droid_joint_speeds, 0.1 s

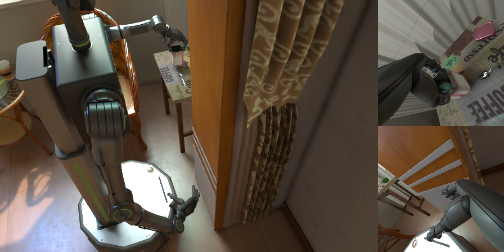R joints -11 8 51 106 -57 -53, 302 -164 467, -7 92 -39, 99 2 -13, 114, tips 18 -13 147, 25 124 148, 5 124 149, -15 125 145, -34 123 122. L joints 1 53 89 42 -56 -4, 542 669 742, -4 24 -97, -100 4 5, 67, tips 17 -16 148, 28 -100 149, 7 -101 149, -12 -51 67, -26 -49 60. Torso joints 720. Camera 140 -957 1950, 17 62 -76, 95 -31 -4

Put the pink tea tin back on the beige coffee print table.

[0.00, 0.00, 0.00, 0.00, 0.00, 0.00, 0.00, 0.000, 0.000, 0.000, 0.000, 0.000, 0.000, 0.000, 0.000, 0.000, 0.000, 0.000, 0.000, 0.000, 0.000, 0.000, 0.02, -0.11, -0.17, -0.03, 0.12, -0.13, 0.54, 0.000, 0.000, 0.000, 0.000, 0.000, 0.000, 0.000, 0.000, 0.000, 0.000, 0.000, 0.000, 0.000, 0.000, 0.000, 0.000]
